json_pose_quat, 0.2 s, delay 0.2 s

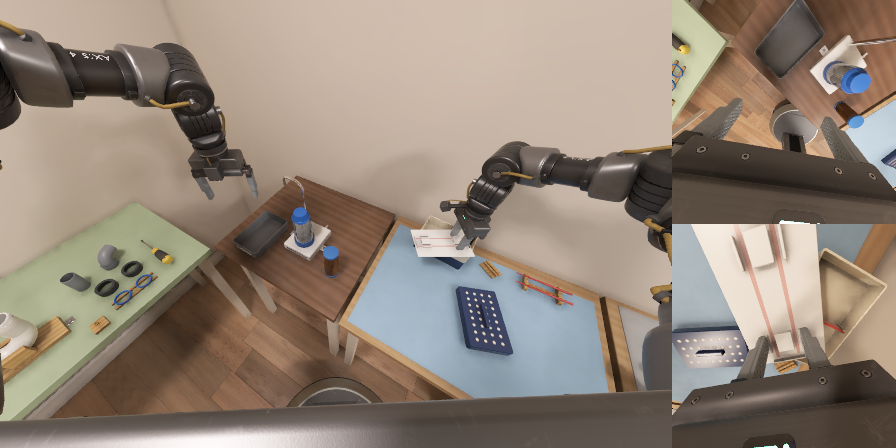R 549 -409 138, 0 0 -100, 100 -4 0, 45. L 601 261 310, 0 0 -100, 0 -100 0, 110. Base. Camera 128 -3 714, 66 -2 -75, -4 -100 0
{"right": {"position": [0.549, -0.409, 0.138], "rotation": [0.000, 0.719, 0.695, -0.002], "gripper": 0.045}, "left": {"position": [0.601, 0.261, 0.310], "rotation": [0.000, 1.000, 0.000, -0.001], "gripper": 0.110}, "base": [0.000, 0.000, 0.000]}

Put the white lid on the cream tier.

{"right": {"position": [0.573, -0.448, 0.128], "rotation": [0.000, 0.867, 0.498, -0.004], "gripper": 0.035}}
